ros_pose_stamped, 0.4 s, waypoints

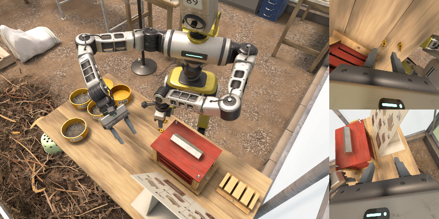R 506 -191 246, 36 61 -70, 87 -50 0, 56. L 299 -99 94, 0 0 -100, -100 3 0, 40. Base. Camera 916 61 1012, -60 -14 -79, -25 97 1
right_pose: {position: {x: 0.5065, y: -0.1906, z: 0.2465}, orientation: {x: -0.799, y: -0.462, z: -0.334, w: 0.191}}
right_gripper: {position: 0.0557}
left_pose: {position: {x: 0.2988, y: -0.0991, z: 0.0942}, orientation: {x: 0.695, y: -0.719, z: 0.000, w: 0.002}}
left_gripper: {position: 0.0397}
base: {forward: 0.0000, left: 0.0000, turn_left: 0.000}

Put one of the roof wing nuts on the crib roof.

right_pose: {position: {x: 0.5063, y: -0.1901, z: 0.2467}, orientation: {x: -0.799, y: -0.462, z: -0.334, w: 0.191}}
left_pose: {position: {x: 0.2996, y: -0.1015, z: 0.0135}, orientation: {x: 0.694, y: -0.720, z: 0.002, w: 0.001}}
base: {forward: 0.0000, left: 0.0001, turn_left: 0.000}
